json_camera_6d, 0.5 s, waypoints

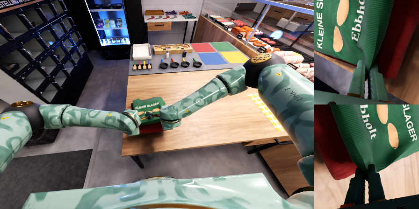R 38 80 592, -6 18 98, -10 -98 17, 7. L -115 104 582, -5 20 98, 11 98 -19, 7. Base. Head -4 52. Camera 1423, 0 -62 -78
{"right": {"position": [0.038, 0.080, 0.592], "rotation": [-0.994, 0.086, -0.074, -0.097, -0.980, 0.171], "gripper": 0.007}, "left": {"position": [-0.115, 0.104, 0.582], "rotation": [0.993, -0.097, 0.074, 0.110, 0.976, -0.189], "gripper": 0.007}, "base": [0.000, 0.000, 0.000], "head": [-0.071, 0.901]}

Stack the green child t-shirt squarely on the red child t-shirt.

{"right": {"position": [0.040, 0.102, 0.592], "rotation": [-0.994, 0.086, -0.072, -0.101, -0.966, 0.237], "gripper": 0.006}, "left": {"position": [-0.115, 0.126, 0.581], "rotation": [0.993, -0.095, 0.075, 0.111, 0.961, -0.253], "gripper": 0.004}, "base": [0.000, 0.000, 0.000], "head": [-0.071, 0.901]}
